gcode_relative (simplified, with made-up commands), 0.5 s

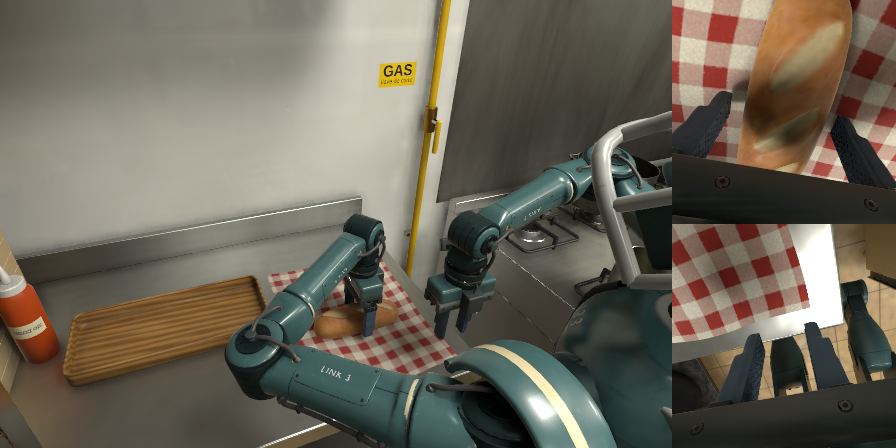R 316 71 88, 1 0 -100, -3 -100 0, 36. L 465 189 27, 0 0 -100, 100 -2 0, 88. Base. Camera -104 479 646, 79 -32 -53, -37 -93 2

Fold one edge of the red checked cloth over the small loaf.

T1 G91 G1 X0.2 Y-0.1 Z-5.5
T2 G91 G1 X-29.4 Y41.3 Z41.0 A-0.1 B-0.2 C-18.1 S67.9
